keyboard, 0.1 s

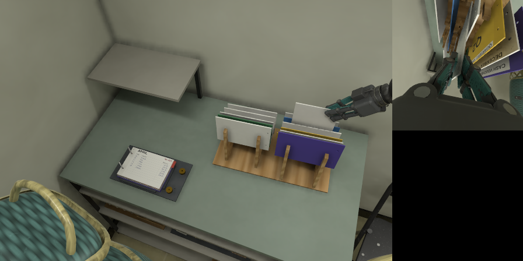R 381 892 690, -65 73 23, -35 -1 -94, 12. Base. Camera 1213, -9 80 59, 99 11 0

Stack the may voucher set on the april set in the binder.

> a4 r2 w1 k2 l6
